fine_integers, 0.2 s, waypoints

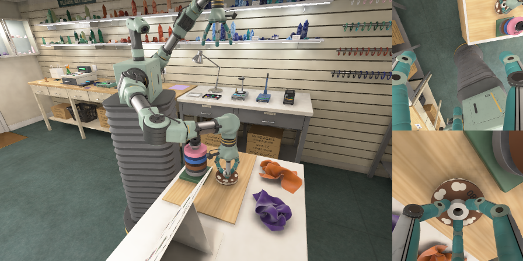R 499 -410 44, 0 0 -100, 0 100 0, 29, tips 0 -22 146, 20 11 145, -20 12 146. L 453 -31 557, 0 0 -100, 0 -100 0, 142, tips 0 82 147, 71 -41 147, -71 -41 147. Base. Camera 439 -1125 604, -9 89 -44, 100 8 -3
49892,-40968,4409,71,31414,57,2921,0,-2191,14557,1982,1140,14530,-1962,1208,14569,45290,-3112,55735,-31395,0,26,14210,0,8201,14657,7110,-4105,14653,-7109,-4103,14653,0,0,0

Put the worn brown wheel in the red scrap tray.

49883,-40906,4638,71,31416,55,1476,0,-119,13483,-505,-277,12944,635,-415,12871,45273,-3106,55733,-31407,-1,10,14210,0,8201,14657,7110,-4105,14652,-7109,-4103,14653,0,0,0
